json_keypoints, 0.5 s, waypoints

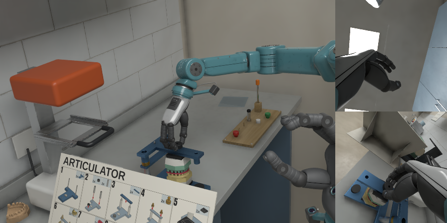R 497 -355 1065, 0 -1 -100, 73 68 -1, 23, tips 15 28 124, 24 65 125, 7 65 125. L 384 216 1344, 85 -7 52, 53 9 -84, 36, tips 15 -21 124, 24 -72 126, 6 -72 125. Base. Camera 548 677 1600, -3 -92 -38, -99 8 -11
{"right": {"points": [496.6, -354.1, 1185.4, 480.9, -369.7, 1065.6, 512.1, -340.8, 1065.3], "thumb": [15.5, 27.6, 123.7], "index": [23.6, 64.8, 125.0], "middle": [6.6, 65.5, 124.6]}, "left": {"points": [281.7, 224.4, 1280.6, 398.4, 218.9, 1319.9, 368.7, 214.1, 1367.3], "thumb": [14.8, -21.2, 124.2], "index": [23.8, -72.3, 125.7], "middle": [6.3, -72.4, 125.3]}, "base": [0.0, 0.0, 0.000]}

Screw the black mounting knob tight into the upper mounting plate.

{"right": {"points": [496.5, -354.1, 1183.3, 482.1, -352.3, 1063.4, 509.5, -357.2, 1063.2], "thumb": [16.1, 34.4, 122.3], "index": [23.0, 61.0, 124.1], "middle": [6.4, 61.1, 123.3]}, "left": {"points": [281.8, 224.0, 1281.6, 399.1, 218.2, 1319.5, 369.3, 213.2, 1368.0], "thumb": [14.7, -21.3, 124.2], "middle": [6.3, -73.1, 124.5]}, "base": [-0.1, -0.1, 0.000]}
